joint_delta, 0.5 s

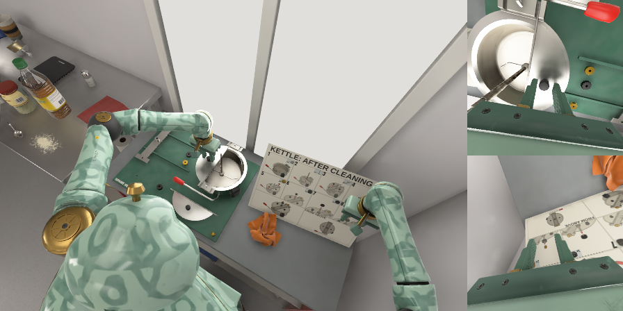R joints 83 55 -73 89 119 -115 70, 531 -358 176, 2 -1 -100, -1 100 -1, 38. L joints 97 41 -104 89 118 -85 72, 532 214 114, 0 -9 -100, 0 100 -9, 30. Torso joints 309. Base. Camera 120 -118 966, 47 24 -85, 50 -87 2

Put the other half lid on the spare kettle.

L538528504569527464512512 B500500500
